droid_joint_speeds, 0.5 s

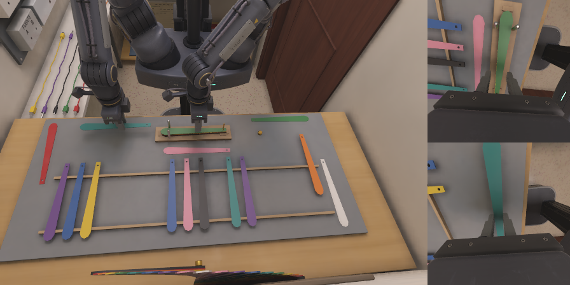R joints -24 29 -38 123 -4 29 83, 366 -258 884, 0 0 -100, -100 0 0, 19. L joints -23 44 13 107 -36 48 -26, 387 -4 908, 0 0 -100, -100 -3 0, 35. Torso joints 530. Base. Camera 857 -36 1552, -52 10 -85, 8 99 7

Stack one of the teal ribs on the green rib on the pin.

[-0.48, -0.04, 0.02, -0.04, -0.05, 0.24, 0.50, 0.88, 0.02, -0.01, -0.15, -0.30, 0.20, 0.18, 0.37, 0.68, -0.001, 0.000, 0.000, 0.000]
